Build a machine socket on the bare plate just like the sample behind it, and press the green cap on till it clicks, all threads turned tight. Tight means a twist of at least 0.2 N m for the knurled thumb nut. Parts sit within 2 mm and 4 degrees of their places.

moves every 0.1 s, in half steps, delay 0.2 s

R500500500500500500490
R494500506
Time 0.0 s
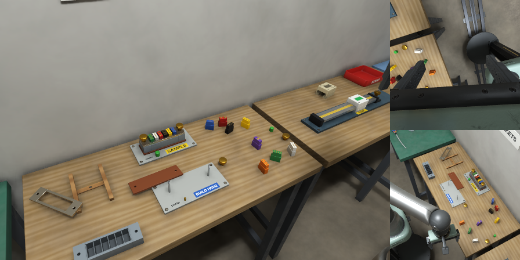C539 R622575371505600501531499405110e579515289

R482500515500500500481
R461502533498500502500
R436504550498498504471
R416506559498498506500
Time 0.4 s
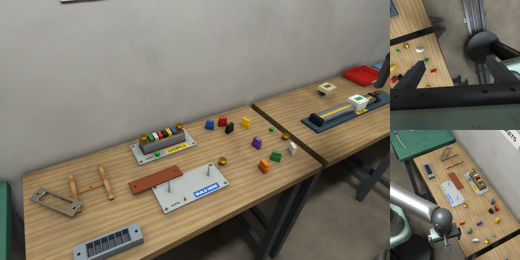C539 R616575376504600500531499405090e580515291

R402508561496498508491
R396512559494498510500
R390516553494498510492
R387518545494498512500
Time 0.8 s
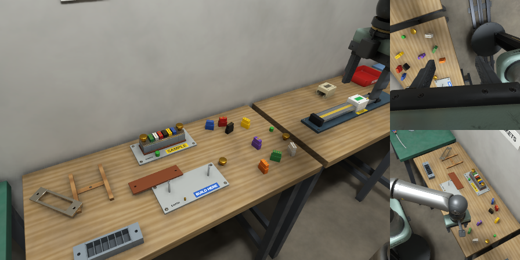C539 R594577389498600496533497406064e584517300

R385518536492496514500
R385522530492496514500
R381524524492498512500
R379526518492498512500e496520550
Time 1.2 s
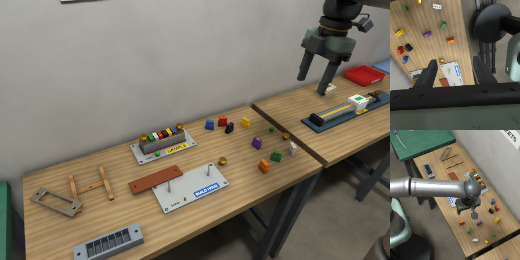C539 R571581397490599490535495407064e585521312

R382528512492496514500
R384532504492496514500
R382534498492498514500
R382536492492498514500
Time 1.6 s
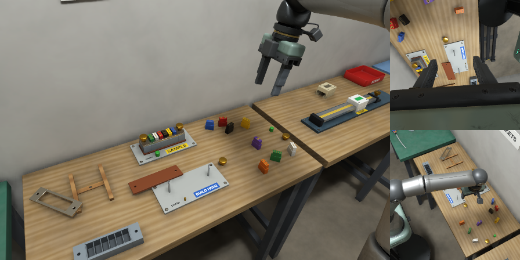C539 R545587399481597483538491408064e583526323

R384538486492496514500
R387544481492496512500
R391548477490498512500
R393552473490498514500
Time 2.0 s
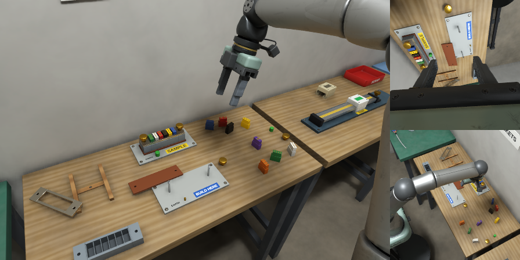C539 R518596397472593476541489410064e577530331

R397556469492496514500
R405564465492496512500
R409570463492498510500
R417578463492498510500
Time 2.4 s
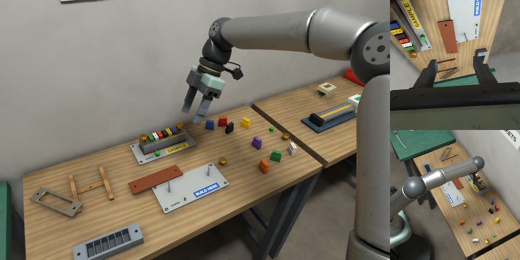C539 R495609390465588468545486412064e571536340

R427586464492498510500
R443594468494498510500
R457598475496498508500
R472592485496500504500
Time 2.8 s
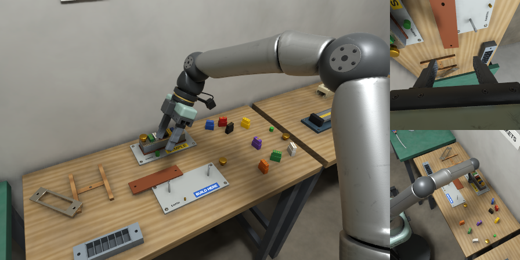C539 R479628382459583462547484414064e565545348

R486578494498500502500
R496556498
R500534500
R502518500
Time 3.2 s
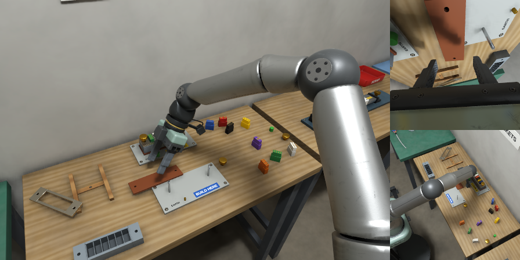C539 R475646380458581460548483414064e562554355

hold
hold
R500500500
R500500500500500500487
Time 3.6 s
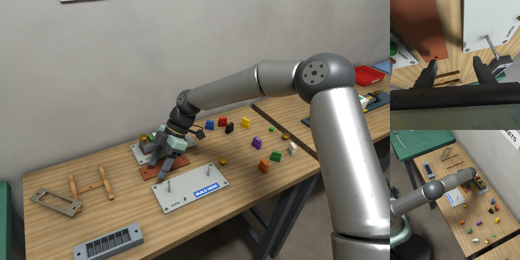C539 R475648380458581460548483414064e562555356

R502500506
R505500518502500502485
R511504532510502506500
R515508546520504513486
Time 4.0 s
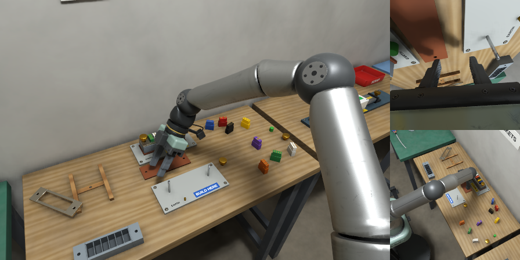C539 R476648381457581461548484414038e563555356

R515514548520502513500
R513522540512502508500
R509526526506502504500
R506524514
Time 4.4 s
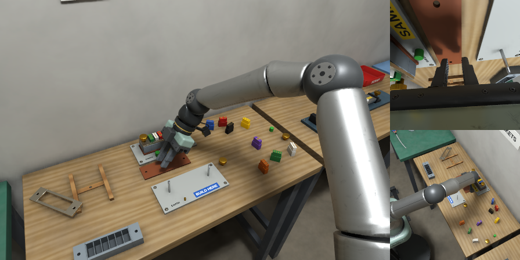C539 R479651391450582472547498412024e568557358

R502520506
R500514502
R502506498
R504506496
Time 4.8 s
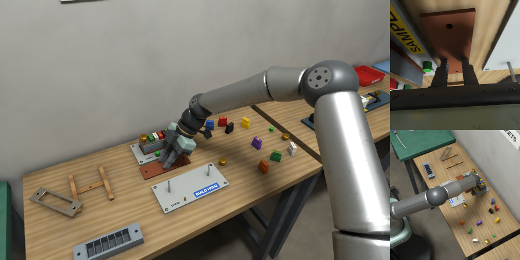C539 R479655393449582473547500412023e568560359

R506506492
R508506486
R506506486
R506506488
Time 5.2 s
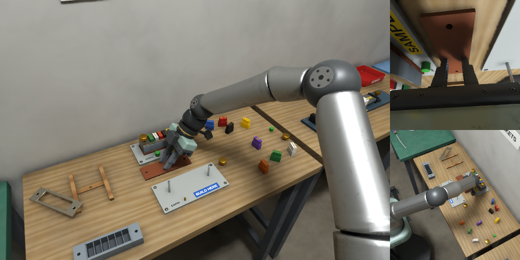C539 R480655392449582473547500412023e569559359

R504502492
R502492496500500498540
R500484498500500498540
R500482500500498500524
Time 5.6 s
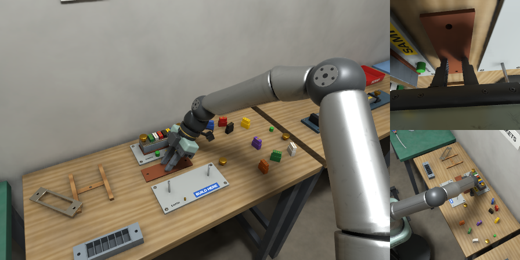C539 R481655391449582473547500412044e570557358

R500488502
R500494502500500500500
R500498500
hold
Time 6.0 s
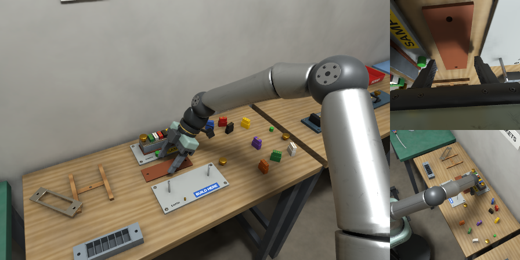C539 R481652391450582473547500412068e570556357

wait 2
R500506500
R502514500
R502518502
R502518502500502500494
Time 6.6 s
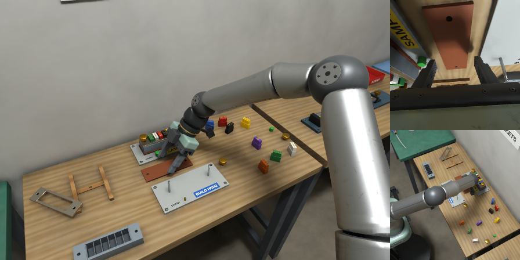C539 R481653391450582473547500412068e570557358

R500514500
R500508500500500500500
R500504500
hold
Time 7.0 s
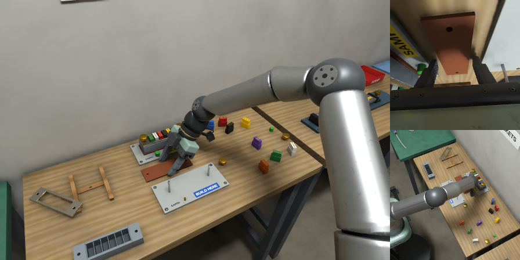C539 R481656391449582473547500412062e570559359

R500500500500500500460
R500500500500500500460
R500500500500500500490
R500500500500500500490
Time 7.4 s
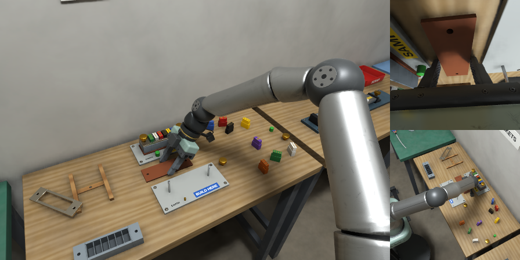C539 R481656391449582473547500412053e570559359

R500500500500500500490
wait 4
R500488500
R502470498
R512446488
R525430477
R545428461500498500500
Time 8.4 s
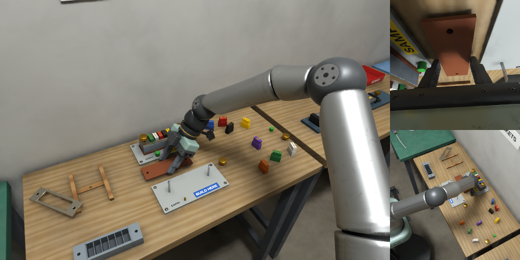C539 R482652390450582473547500412053e571554356

R562440446
R564458444
R554476450
R537498465498498502500
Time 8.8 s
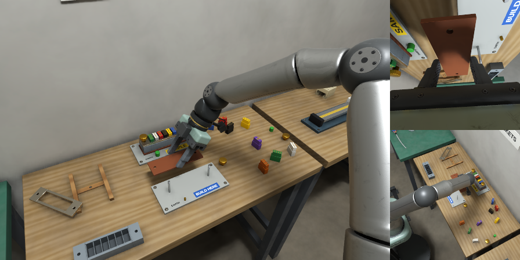C539 R495637379450582474547501412053e581541344

R523516481
R510524492
R502520498
R500512500
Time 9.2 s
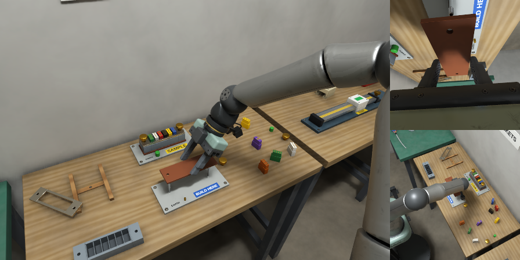C539 R500638374449582472548500412053e586539341

hold
hold
hold
hold
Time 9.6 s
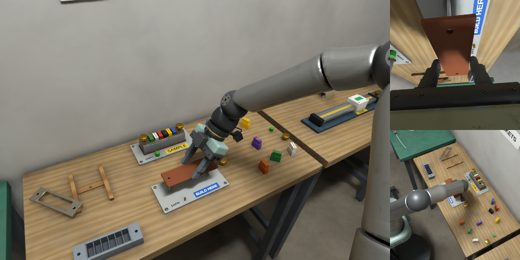C539 R500640374449582472548500412053e586540342

R498502500502500498500
R498506500
R500508500
R502508500
R500508500
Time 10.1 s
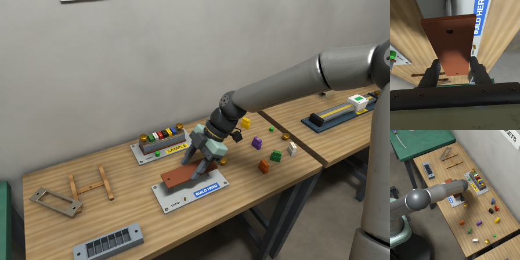C539 R500642374450582473548501412053e585540342

R500510500
R500510500
R500508500
R500508500
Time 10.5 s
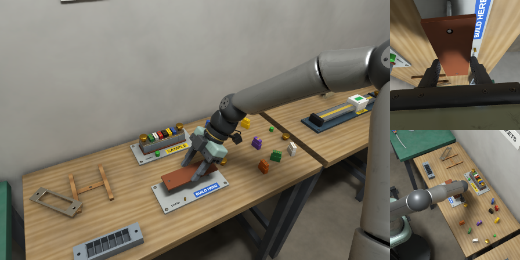C539 R500644374450582473548501412053e585541343

R500508500
hold
hold
hold
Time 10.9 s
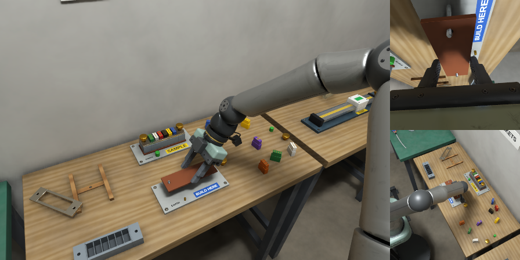C539 R500645374450582473548501412053e585542344

R500506500
R500514502
R500522502
R500528500
R500528500
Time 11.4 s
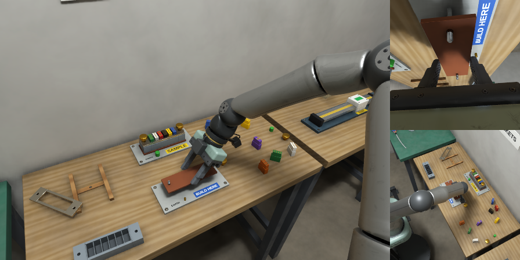C539 R500648374450582473548501412053e585543346

R500522500
R500518500
R500514500
R500508500
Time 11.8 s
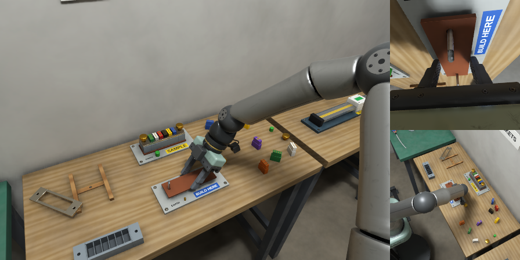C539 R500653374450582473548501412053e585546349

R500504500
hold
hold
R500500500
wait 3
R500500500500500500510
hold
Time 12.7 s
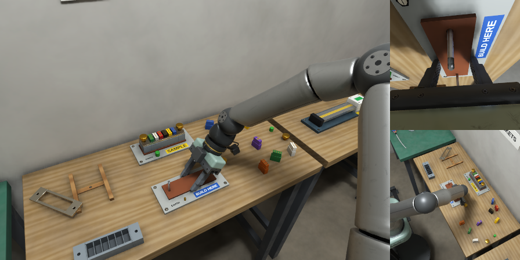C539 R500654374450582473548500412053e585547349

hold
hold
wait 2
R500488500
R498472498
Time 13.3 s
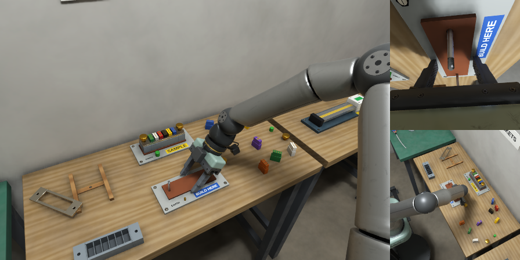C539 R500654374450582473548500412063e585547349

R494456494
R486446486
R467446463
R446456440500502500500
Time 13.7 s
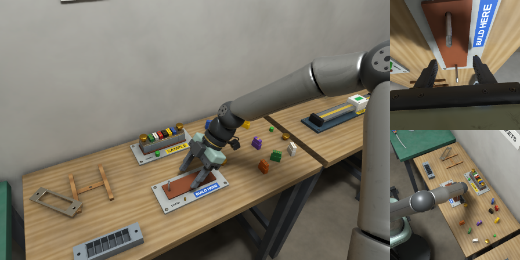C539 R498645373450582473548501412063e584542344

R430468428
R426480422500504498500
R424490420
R424496420500502500500
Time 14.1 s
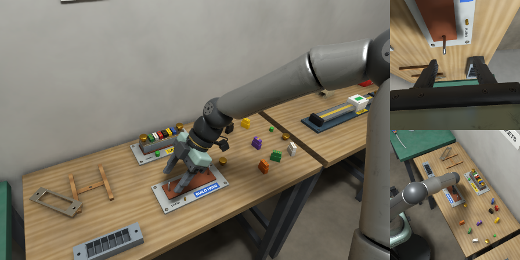C539 R484638357450583474546500411063e576534337

R424504422500504500500
R426510420
R430518426500502500500
R438524434500502500500
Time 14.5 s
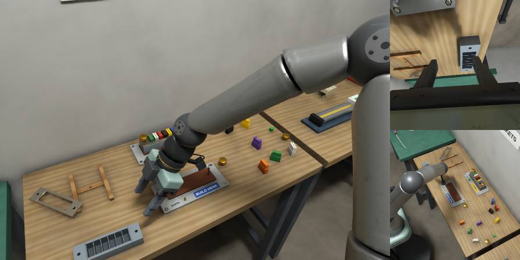C539 R467639339450583475544500410063e563532334

R452526446500502500500
R465526461
R477522477
R488516488
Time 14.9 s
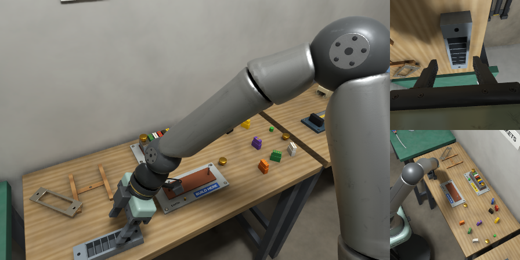C539 R455645327450583476543500410063e552534333

R496508494
hold
hold
hold
